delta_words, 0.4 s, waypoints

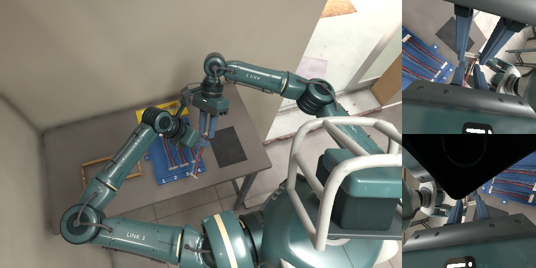R 23 811 431, -10 79 -60, -66 40 64, 29. L 11 831 405, 58 81 9, 65 -40 -65, 21. Base. Camera 1812, 1 89 46, 100 -1 0

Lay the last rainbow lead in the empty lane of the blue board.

R right 0 tipaway 0 open 15 L right 0 tipaway 0 close 21 B500500500
